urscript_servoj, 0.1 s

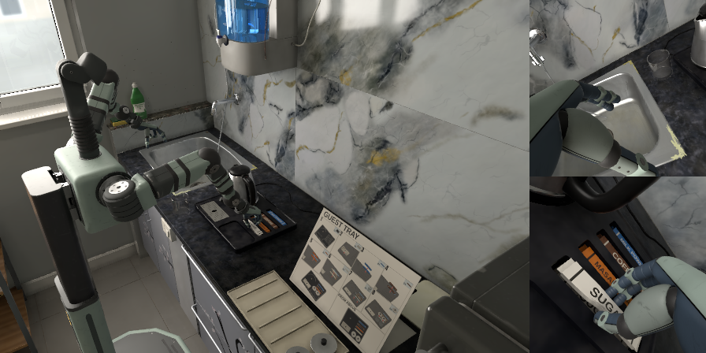R joints 100 -2 23 78 23 16 -1, 598 -102 856, 0 -1 -100, 100 -4 0, 18, tips 13 24 105, 18 54 106, 4 55 106, -8 34 55. L joints 142 21 -59 107 -65 -8 -16, 435 428 1095, 4 -36 -93, -99 -10 -1, 80, tips 12 7 104, 20 -86 105, 5 -86 105, -9 -34 55. Torso joints 821. Base. Camera -200 -1294 1928, 51 70 -50, 80 -60 -3
servoj([1.7481, -0.0265, 0.3963, 1.3574, 0.4048, 0.2744, -0.0228]) # right
rq_move(199) # right
set_thumb([0.013, 0.024, 0.105]) # right
set_index([0.018, 0.054, 0.106]) # right
set_middle([0.004, 0.055, 0.106]) # right
set_ring([-0.008, 0.034, 0.055]) # right
servoj([2.4748, 0.3600, -1.0281, 1.8731, -1.1265, -0.1345, -0.2861]) # left
rq_move(2) # left
set_thumb([0.012, 0.007, 0.104]) # left
set_index([0.020, -0.086, 0.105]) # left
set_middle([0.005, -0.086, 0.105]) # left
set_ring([-0.009, -0.034, 0.055]) # left
set_torso([0.821])
set_base([0.000, 0.000, 0.0000])

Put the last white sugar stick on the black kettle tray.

servoj([1.7549, -0.0238, 0.3981, 1.3816, 0.4085, 0.2900, -0.0156]) # right
rq_move(203) # right
set_thumb([0.013, 0.025, 0.104]) # right
set_index([0.017, 0.053, 0.106]) # right
set_ring([-0.009, 0.034, 0.056]) # right
servoj([2.4746, 0.3600, -1.0274, 1.8726, -1.1261, -0.1344, -0.2851]) # left
set_thumb([0.013, 0.008, 0.105]) # left
set_index([0.020, -0.085, 0.105]) # left
set_ring([-0.009, -0.033, 0.055]) # left
set_base([0.000, 0.000, 0.0002])
